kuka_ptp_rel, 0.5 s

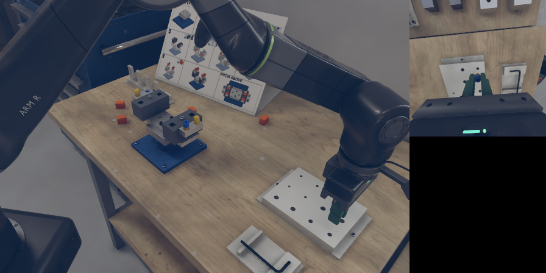R joints 67 60 58 0 62 61, 252 -618 891, 0 0 -100, -79 61 0, 13. Torso joints 494. Base. Camera -166 -437 1386, 77 13 -63, 16 -99 -1

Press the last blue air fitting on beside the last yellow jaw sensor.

PTP_REL {A1 -3.97, A2 -6.08, A3 6.38, A4 -0.02, A5 -0.30, A6 -0.27}
GRIP(0.0)
